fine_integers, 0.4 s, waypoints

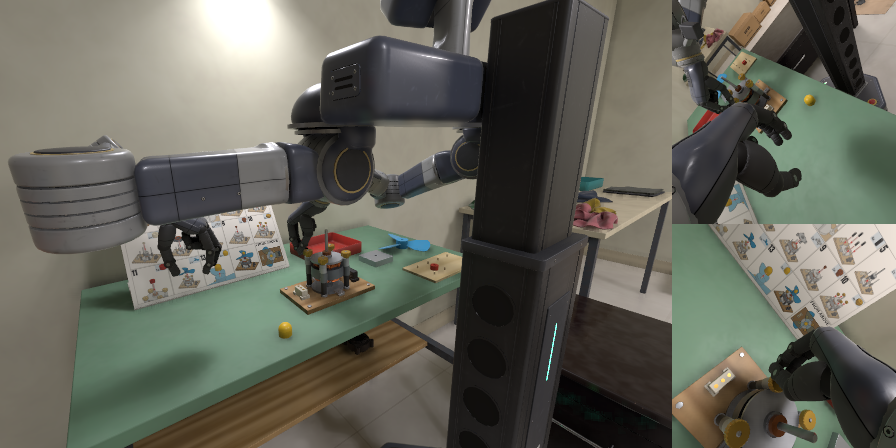R 359 103 114, -9 -7 -99, 95 29 -10, 0, tips 30 53 118, 24 58 126, 6 56 124, -11 43 56, -22 42 51. L 321 386 152, 1 0 -100, 35 94 0, 40, tips 15 -19 124, 24 -74 125, 7 -74 125, -10 -40 66, -22 -39 59. Base. Camera -312 503 388, 78 -58 -26, -60 -80 -2
35944,10286,11434,-18419,-25052,1719,0,3025,5332,11790,2355,5823,12577,569,5565,12440,-1053,4329,5567,-2191,4178,5084,32070,38642,15175,5593,30854,22,3990,1523,-1941,12434,2388,-7437,12534,653,-7424,12525,-1027,-4029,6566,-2178,-3879,5913,0,0,0

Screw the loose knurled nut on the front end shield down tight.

35559,10097,11176,-17324,-25920,1868,1568,1858,2937,12422,2380,6447,12524,585,6479,12480,-1051,4215,6038,-2146,3967,5544,32041,38550,15231,5589,30851,36,3992,1536,-1915,12436,2384,-7454,12532,676,-7462,12520,-1031,-4019,6564,-2151,-3883,5922,7,10,-1
